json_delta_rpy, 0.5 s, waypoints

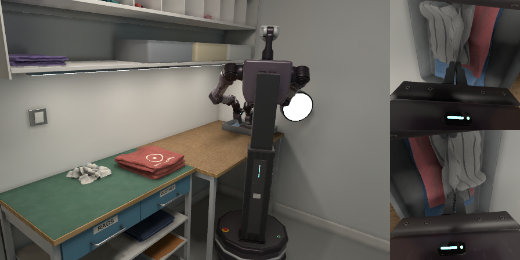R 621 31 883, 50 -26 -83, 73 -38 56, 2. L 673 131 883, 50 -26 -83, -73 39 -56, 3. Base. Camera -1883 163 1517, 95 14 -28, 16 -99 3

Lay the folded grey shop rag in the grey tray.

{"right": {"position": {"x": -15.6, "y": 7.9, "z": -26.7}, "rotation": {"roll": 4.4, "pitch": 7.9, "yaw": 0.3}, "grip": 0.00}, "left": {"position": {"x": -14.4, "y": 8.0, "z": -26.1}, "rotation": {"roll": 3.8, "pitch": 8.3, "yaw": 0.3}, "grip": 0.01}, "base": {"forward": -0.1, "left": 0.0, "turn_left": 0.0}}
